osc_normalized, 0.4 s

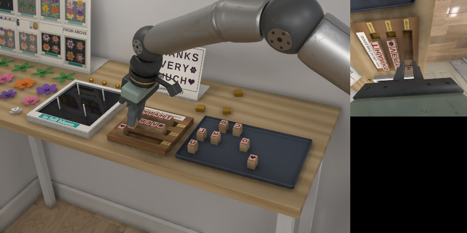R 761 -91 69, 28 0 -96, 0 100 0, 21. Base. Camera 205 720 705, 40 -74 -55, -89 -45 -4

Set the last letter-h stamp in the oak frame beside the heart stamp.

[0.060, 0.025, -0.095, -0.001, -0.003, -0.014, 1.00, 0.000, 0.000, 0.000]
